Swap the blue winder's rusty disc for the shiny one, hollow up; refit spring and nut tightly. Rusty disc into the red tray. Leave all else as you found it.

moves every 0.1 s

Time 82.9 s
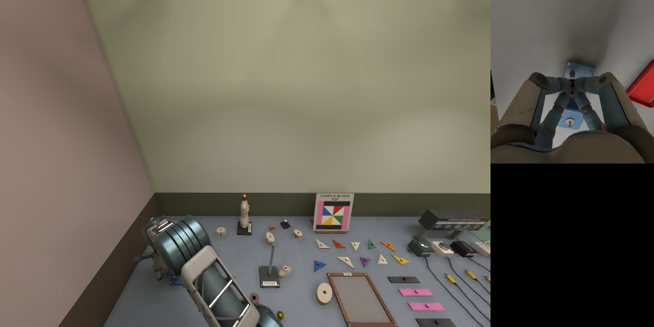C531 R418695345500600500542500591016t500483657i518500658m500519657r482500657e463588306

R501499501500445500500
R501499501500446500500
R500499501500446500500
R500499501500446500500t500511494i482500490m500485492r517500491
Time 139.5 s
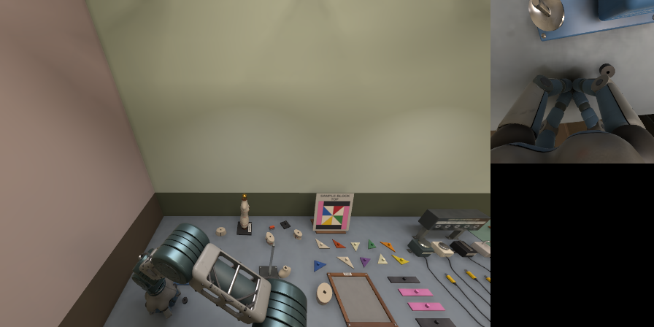C531 R418713320500600500559500419008t500487658i514500658m500514658r487500658e462592304

Ri493500496m500494496
Rt500503498
Ri494500497r506500497
hold
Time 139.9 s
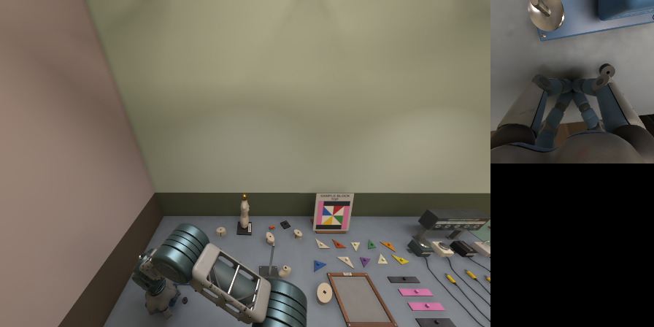C531 R418713320500600500559500419007t500487657i513500657m500513657r487500657e462592304

hold
R500490500
R500480500
R501474500
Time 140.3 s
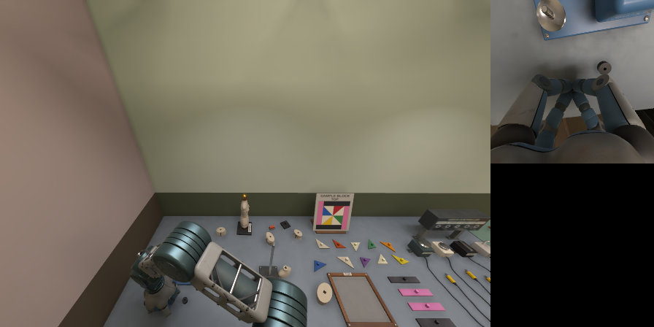C531 R418708320500600500559500419007t500487657i513500657m500513657r487500657e464590303

R500471501
R500464508
R500458516
R500462531
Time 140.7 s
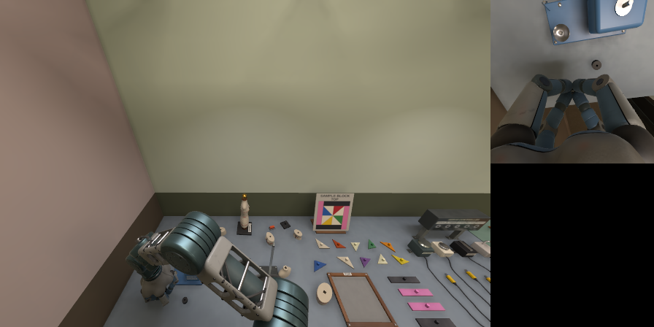C531 R418692324500600500559500419007t500487657i513500657m500513657r487500657e470582303

R499473543
R499487547
R499497542
R499507528
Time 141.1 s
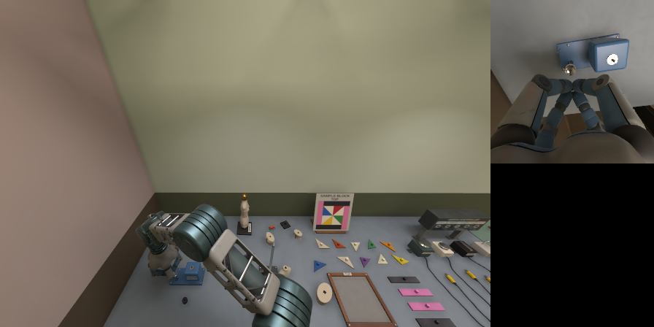C531 R418687342500600500559499419007t500487657i513500657m500513657r487500657e472584311

R500512515
R500510505
hold
hold
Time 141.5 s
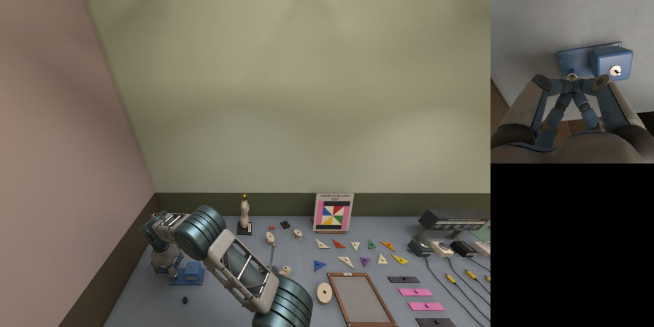C531 R418690345500600500559500419007t500487657i513500657m500513657r487500657e471588314

hold
R500501500
R500502500
R500503500
R500505499
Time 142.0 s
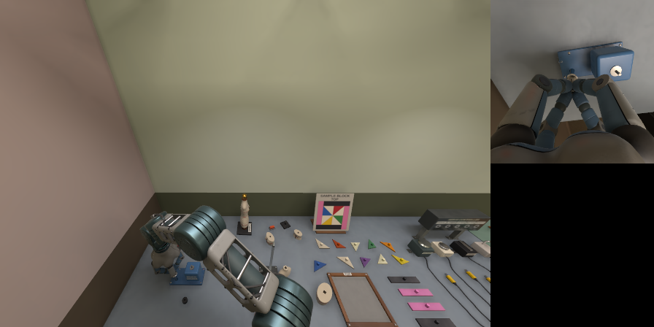C531 R418691345500600500559500419007t500487657i513500657m500513657r487500657e471588314

R500507499
R500508500
R500507500
R500507500
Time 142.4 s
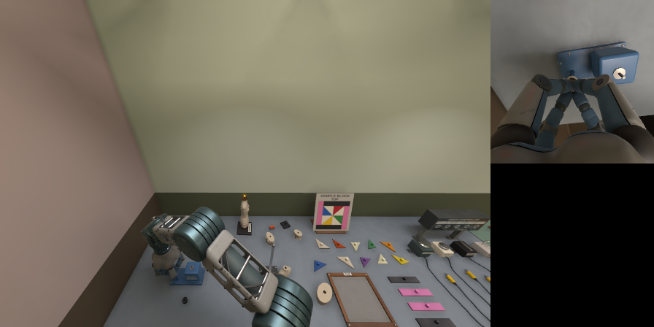C531 R418694345500600500559500419007t500487657i513500657m500513657r487500657e470590314

R500507500
R500507500
R500505500
R500503500
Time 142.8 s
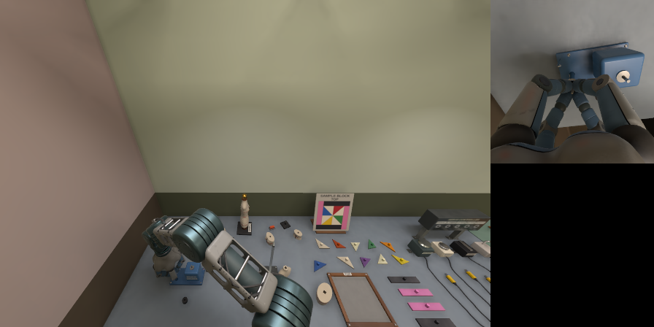C531 R418697345500600500559500419007t500487657i513500657m500513657r487500657e469591315

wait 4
Rt500502500i495500498m500496499r505500498
Rt500501499i498500499m500499499r502500499
Rt500499500i501500500m500501500r499500500
Rt500497500i503500500m500503500r497500500
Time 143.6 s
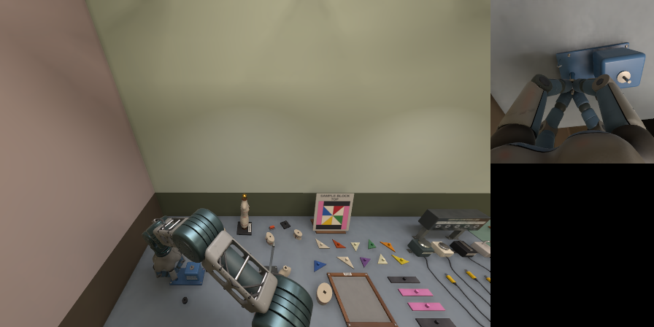C531 R418697345500600500559500419009t500487657i514500658m500514657r486500658e469591315

Rt500495500i505500500m500505500r495500500
Rt500494500i506500500m500506500r493500500
Rm500504500r495500500
hold
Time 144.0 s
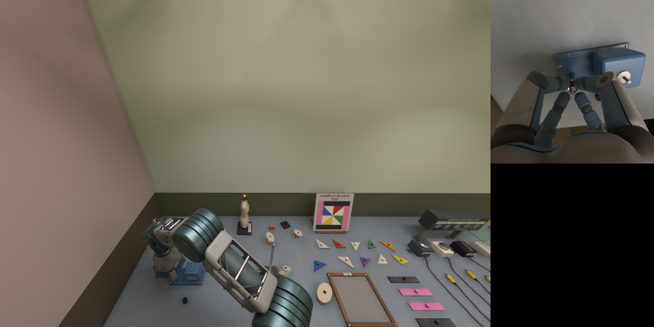C531 R418697345500600500559500419020t500480657i520500658m500520657r480500658e469591315

R500499500t500494500i506500500m500506500r494500500
R500491500t500493500i507500500m500507500r493500500
R501483499
R506480493
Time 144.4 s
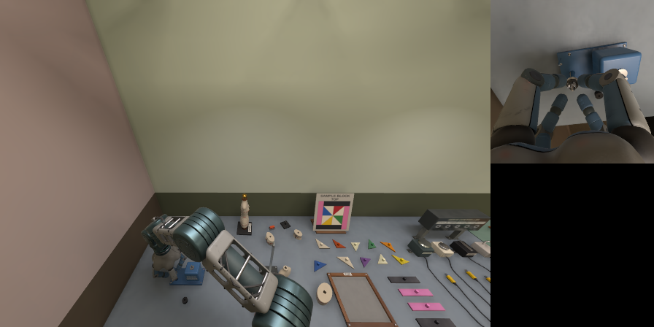C531 R418694344500600500559500419033t500474657i526500658m500526657r474500658e470589314

R512483486
R521492475
R528503467
R529516465
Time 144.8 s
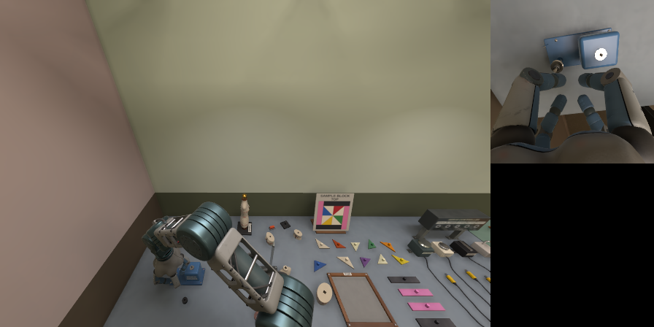C531 R426691335500600500559500419035t500473657i527500658m500527657r473500658e476580309

R525527470
R516533480
R509533490
R504528496
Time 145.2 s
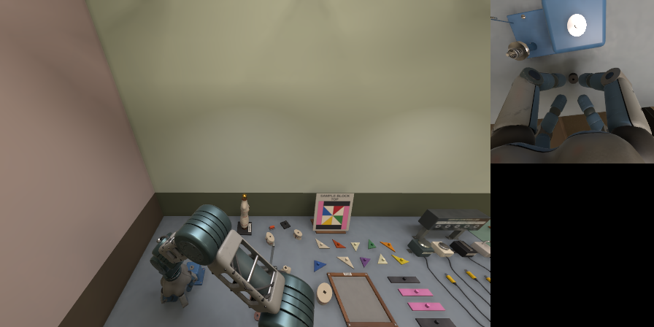C531 R433703326500600500559500419035t500473657i527500658m500527657r473500658e475582308

R501520498
R500510499
R500503500
hold
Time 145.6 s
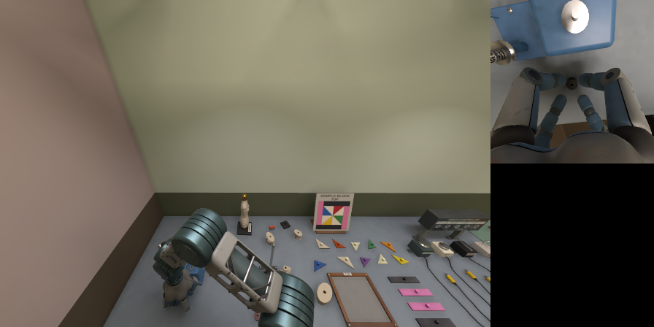C531 R434709325500600500559500419035t500473657i527500658m500527657r473500658e472585309

hold
R500505500i499500500r501500500
R500510500t500502499i494500498m500495498r506500498
R500512501t500502500i498500500m500498500r502500500
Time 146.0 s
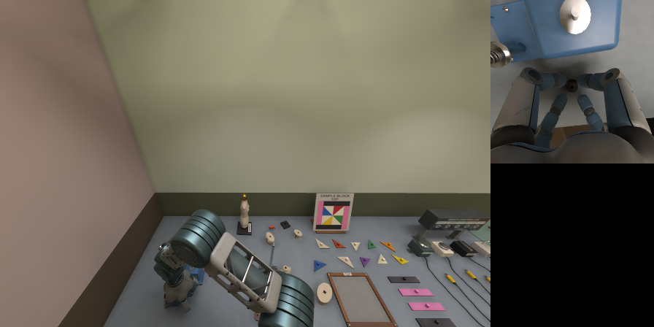C531 R434711325500600500559500419032t500474657i525500657m500525656r475500657e472586309

R500510500t500502499i496500498m500497499r504500498
R500506500t500503499i496500498m500496499r504500498
R500502500t500500501i499500500m500499500r502500500
Rt500502500i496500499m500497499r504500499
Rt500502501i500500502m500499502r500500502
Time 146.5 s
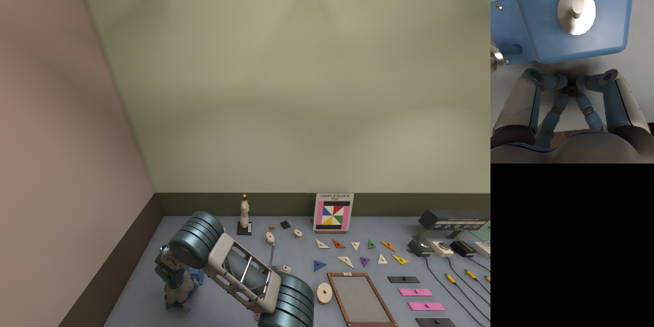C531 R434714325500600500559500419028t500476657i522500656m500523656r479500656e470588309

Rt500504501i498500502r502500502
Rt500503501i498500502m500498502
Rt500504500i496500500m500496500r504500500
Rt500502499i498500499m500497499r502500499
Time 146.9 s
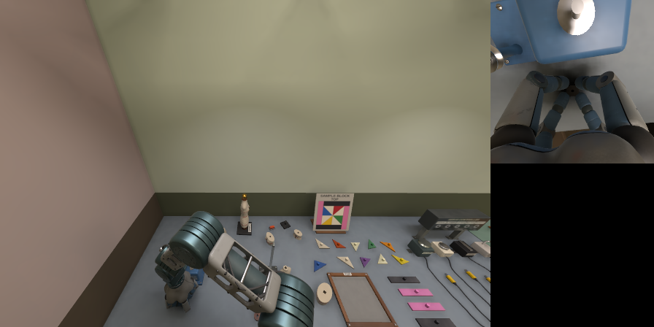C531 R434714325500600500559500419022t500480658i520500658m500520658r480500658e470588309

Rt500504498i494500497m500494497r507500497
hold
hold
R500490500500498500500
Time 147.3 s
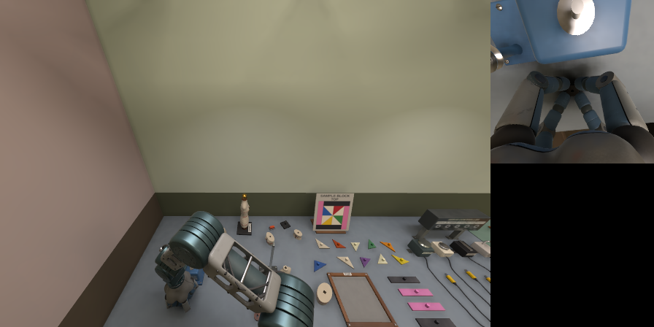C531 R434714325500600500559500419019t500481657i519500657m500519657r482500657e470588309

R500480500500495500500
R500473500500494500500
R500471501500494500500
R495464506500494500500
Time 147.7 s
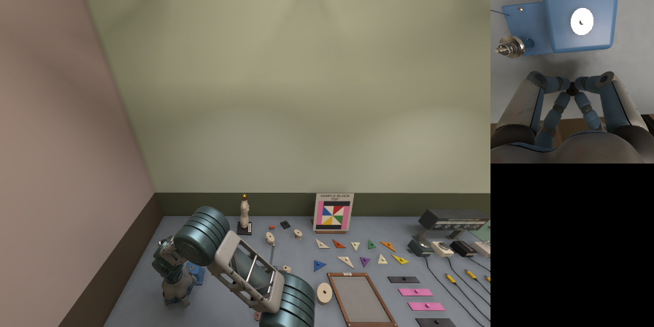C531 R433704326500600500565500424019t500481657i519500657m500519657r482500657e475582308

R490459512500494500500
R481463524500494500500
R473473533500494500500
R470486536500494499500
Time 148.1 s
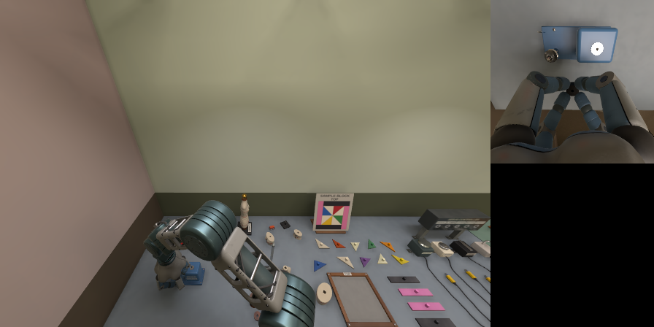C531 R426689335500600500571500430019t500482657i519500657m500519657r482500657e478579309

R473497531500494500500
R482507521500495500500
R491513512500495500500
R497510504
